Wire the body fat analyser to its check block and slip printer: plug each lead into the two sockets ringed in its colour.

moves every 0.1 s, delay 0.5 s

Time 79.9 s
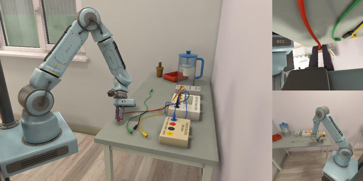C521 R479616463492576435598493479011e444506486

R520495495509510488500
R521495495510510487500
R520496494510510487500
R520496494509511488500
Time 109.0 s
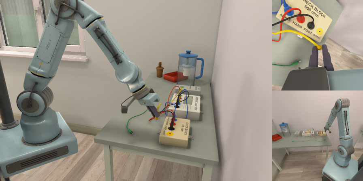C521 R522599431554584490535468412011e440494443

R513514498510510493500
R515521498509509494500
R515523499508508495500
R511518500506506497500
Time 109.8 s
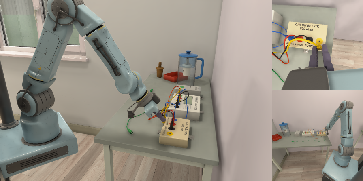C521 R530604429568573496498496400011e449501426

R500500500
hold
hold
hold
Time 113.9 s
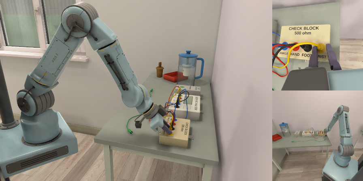C521 R535613429570572496493502400021e457507423

R475475502497496504500
R471471504496494505500
R471474505495492506500
R475482505494490507500
R481490505493488508500
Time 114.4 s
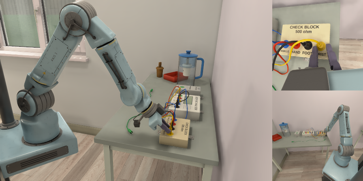C521 R532610429569572497495500400021e451503425

R487498505492487509500
R490501506492486510500
R491503506492486510500
R491503505491486510500
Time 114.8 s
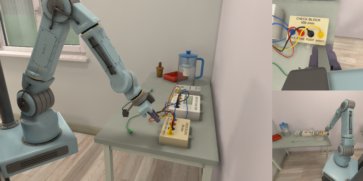C521 R520599431564577498505493400021e436494431

R491502506491486510500
R491502506492487509500
R490502505492487509500
R490502506491486510500
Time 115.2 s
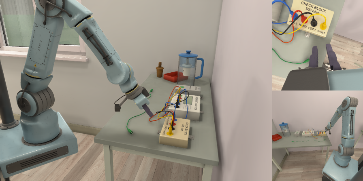C521 R514598433552585501527484405021e434492435

R491502506491486510500e503500512
R491503505491486510500
R491502505491486509500
R491502504491486508500
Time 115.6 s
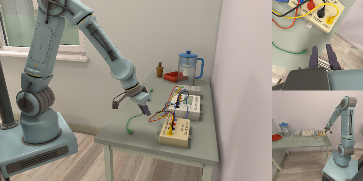C521 R510599436540592499549478416021e434492439

R491502505490487507500
R491502505489487507500
R491501505489487506500
R492501504489487505500
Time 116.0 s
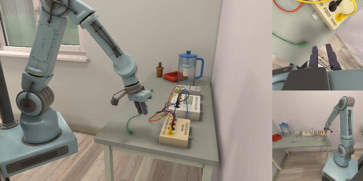C521 R505600438527596493570476432021e435492444

R492501504488486505500
R492502505488486505500
R492501504488486505500
R492501504488486505500
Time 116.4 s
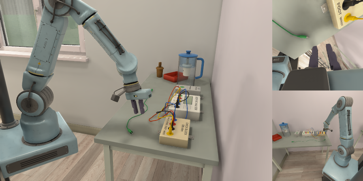C521 R501600440519597483584475452021e435492448

R492501504487487505500
R492501505487487504500
R493501505488486504500
R493501504488486504500
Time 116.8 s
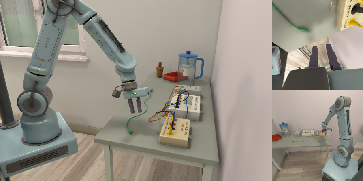C521 R498601442517594469594475476021e434492453

R493503505488487504500
R492506505488487504500
R492512505488486504500
R492518505488487504500
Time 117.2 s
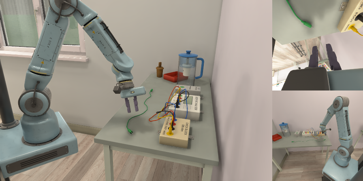C521 R494601444519588456598479501021e434493458

R492521504489488504500
R493520503491489503500
R495515502494492502500
R497510502496496501500
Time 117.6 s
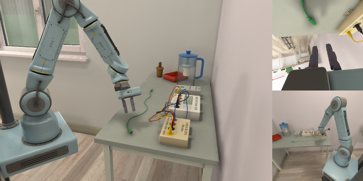C521 R490604446525579444596489528021e436494464

R498504501498498501500
hold
hold
hold
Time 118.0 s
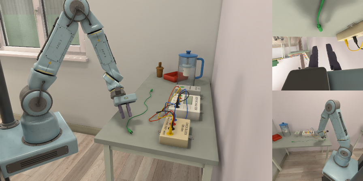C521 R488612447531572438590498543021e442499473

hold
R502504498
R505509495500501500500
R508516492
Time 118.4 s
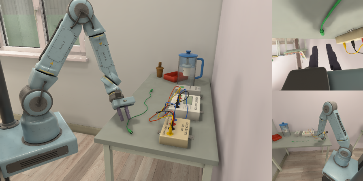C521 R487613448532571437589500545021e443500474

R509520492
R507519494
R505516496
R503511498
R502507499
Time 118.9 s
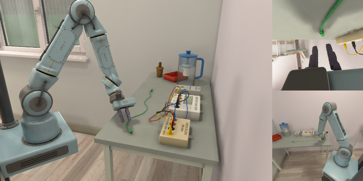C521 R489617446531571437590500544021e447503475

hold
hold
R500500500500501500479
hold
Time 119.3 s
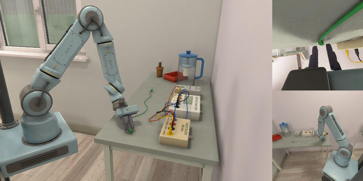C521 R491624444531571437590500544021e454509478

hold
hold
hold
hold
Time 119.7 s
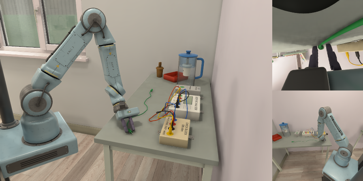C521 R492625443531571437590500544021e455510478

R499493500502501498500
R499484500504503497500
R500473501506507495500
R502466504509511494500
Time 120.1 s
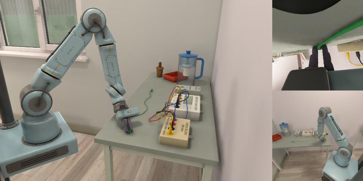C521 R492625443531571436590500544011e455510478

R505468510511512493500
R510475517511512492500
R514483523511513491500
R516489526511513492500
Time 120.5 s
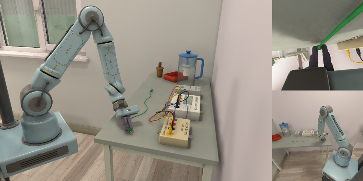C521 R491620444531572438591495540011e449504473

R517491528511512492500
R517492529511512491500
R517492529512513491500
R517492528512513492500
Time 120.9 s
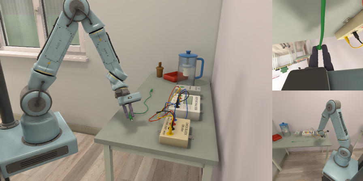C521 R495608449529578445596479521011e440497467

R517491527511512492500
R517491528511512491500
R518491529512512491500
R518491528512512491500
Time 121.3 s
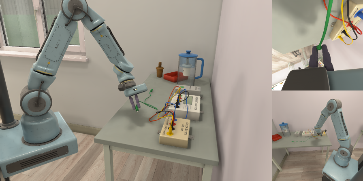C521 R502604462530583453594465497011e440497468

R518491529512513491500
R517491529511512492500
R518491529511512492500
R518491528511513491500
